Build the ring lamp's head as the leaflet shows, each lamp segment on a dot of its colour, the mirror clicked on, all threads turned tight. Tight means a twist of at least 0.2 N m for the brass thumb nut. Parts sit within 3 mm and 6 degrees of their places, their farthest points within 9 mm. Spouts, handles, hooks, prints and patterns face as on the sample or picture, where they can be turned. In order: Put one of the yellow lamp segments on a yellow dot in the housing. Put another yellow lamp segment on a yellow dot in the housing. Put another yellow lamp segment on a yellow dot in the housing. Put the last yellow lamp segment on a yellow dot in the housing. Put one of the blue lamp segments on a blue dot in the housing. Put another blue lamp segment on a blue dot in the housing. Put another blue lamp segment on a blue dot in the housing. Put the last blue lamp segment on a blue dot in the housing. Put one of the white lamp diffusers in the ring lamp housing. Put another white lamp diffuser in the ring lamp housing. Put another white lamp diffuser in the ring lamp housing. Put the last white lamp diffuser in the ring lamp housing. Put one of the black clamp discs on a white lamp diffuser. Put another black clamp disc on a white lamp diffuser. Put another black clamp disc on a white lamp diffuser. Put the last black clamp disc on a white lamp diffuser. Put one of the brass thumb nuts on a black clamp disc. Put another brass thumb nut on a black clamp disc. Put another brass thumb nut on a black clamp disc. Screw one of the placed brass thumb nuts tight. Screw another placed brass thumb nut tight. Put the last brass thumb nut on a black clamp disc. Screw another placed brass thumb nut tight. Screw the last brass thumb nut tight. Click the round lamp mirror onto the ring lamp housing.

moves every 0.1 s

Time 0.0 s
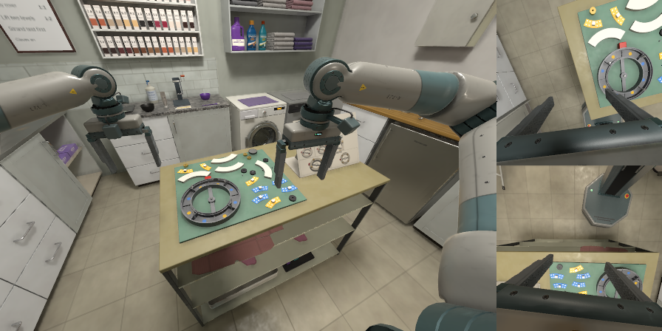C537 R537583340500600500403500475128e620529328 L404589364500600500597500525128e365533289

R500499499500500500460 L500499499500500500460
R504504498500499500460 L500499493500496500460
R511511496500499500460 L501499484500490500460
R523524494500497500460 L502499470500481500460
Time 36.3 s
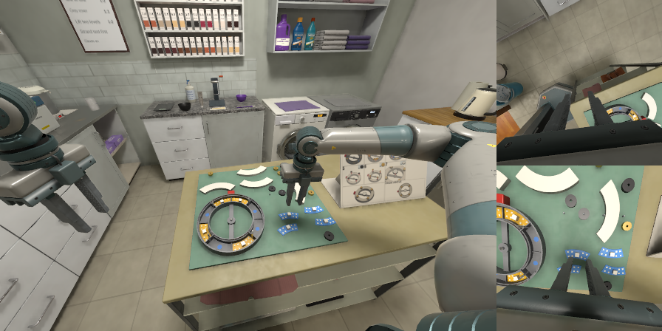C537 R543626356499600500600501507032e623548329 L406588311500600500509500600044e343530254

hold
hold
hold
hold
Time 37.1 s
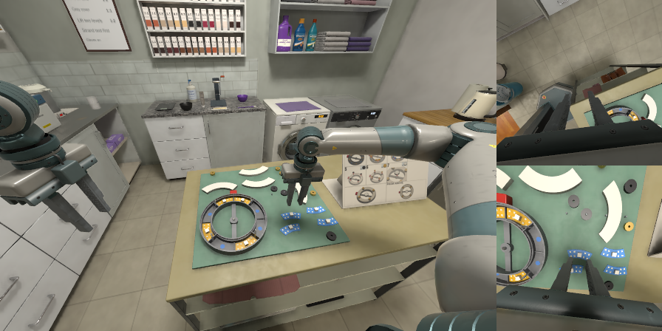C537 R544626356500600500600500507032e624549329 L407588311500600500509500600044e344530255

hold
R501507499
R501515499
R501526499
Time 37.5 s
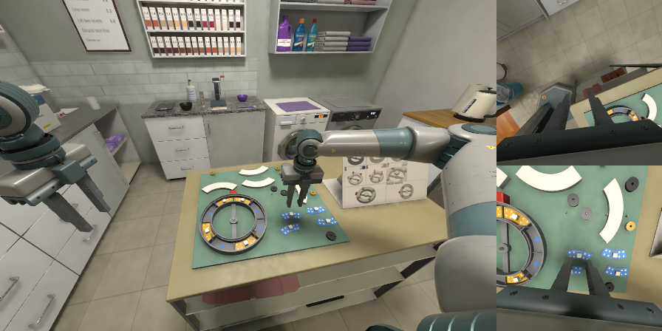C537 R544629356500600500600500507032e624550329 L407588311500600500509500600044e344530255

R501531499
R500529499
R501523499500500500500
R500513499
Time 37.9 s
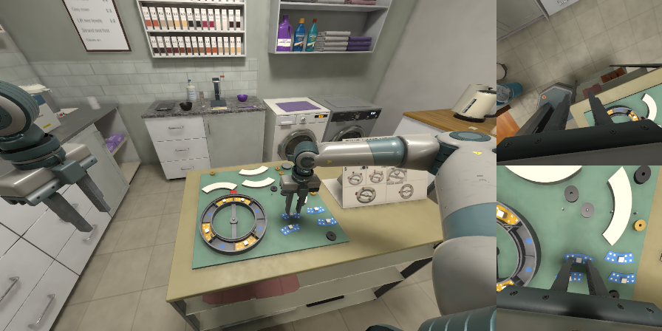C537 R544639356500600500600500507032e624554330 L407588311500600500509500600044e344530255

hold
hold
hold
R500504499
R500509500
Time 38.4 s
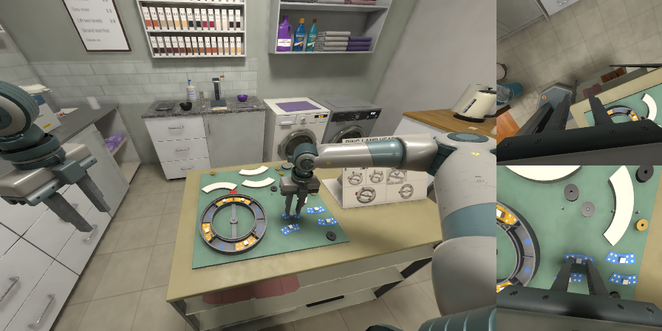C537 R544640356500600500600500507032e623555330 L407588311500600500509500600044e344530255

R500511500
R500510500
R499506499
R500503499500500500478
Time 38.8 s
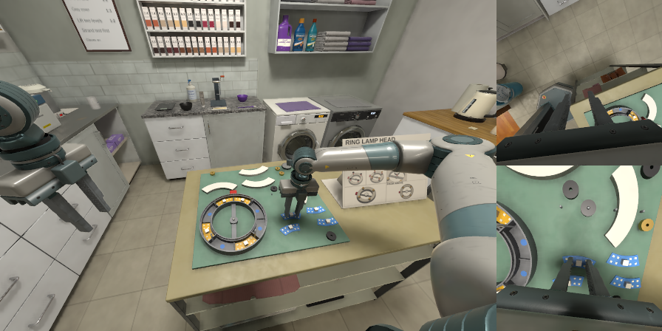C537 R544644357500600500600500507032e623557331 L407588311500600500509500600044e344530255

R500500499
hold
hold
R500498499
R500490499500500500497e498492501
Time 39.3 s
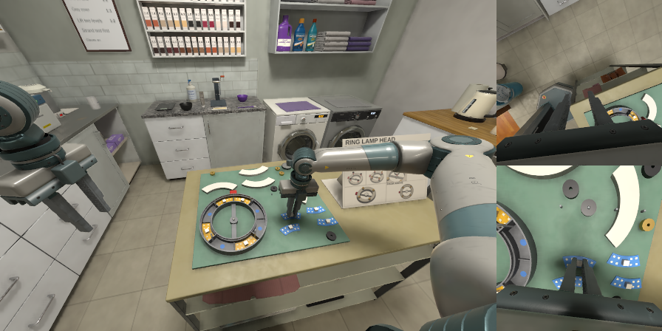C537 R544644357500600500600500507013e623557331 L407588311500600500509500600044e344530255

R500480499500500500506
R499467499
R497458499500503500500
R489457500500510500500
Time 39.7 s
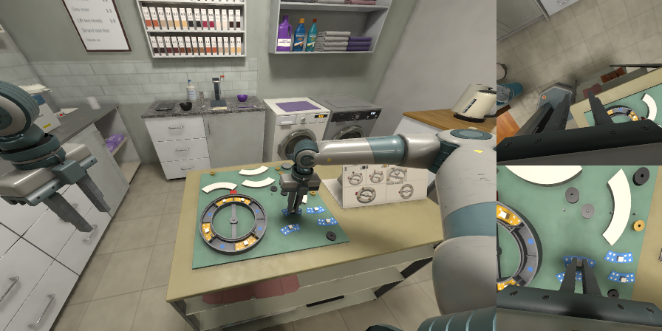C537 R544635357500600500600500506013e623552330 L407588311500600500509500600044e344530255

R480464502500520500500
R471478503500528500500
R466491504500533500500e468491521
R464499504500535500500
